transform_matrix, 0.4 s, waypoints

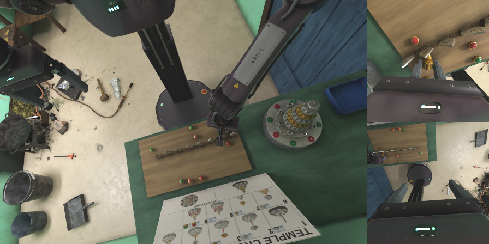R 364 -200 456, 0 0 -100, 0 -100 0, 110. L 440 172 34, 0 0 -100, -49 -87 0, 29. Base. Camera 640 101 778, -35 -10 -93, 23 95 -19
right matrix: 1.000 0.001 -0.002 0.364 0.001 -1.000 -0.001 -0.200 -0.002 0.001 -1.000 0.456; gripper: 0.110
left matrix: 0.869 -0.494 -0.001 0.440 -0.494 -0.869 0.000 0.172 -0.001 0.000 -1.000 0.034; gripper: 0.029
base: 0.000 0.000 0.000

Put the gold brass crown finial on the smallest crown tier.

right matrix: 1.000 0.001 -0.002 0.364 0.001 -1.000 -0.002 -0.200 -0.002 0.002 -1.000 0.456
left matrix: 0.806 -0.584 0.102 0.438 -0.578 -0.812 -0.079 0.171 0.129 0.005 -0.992 0.049; gripper: 0.000
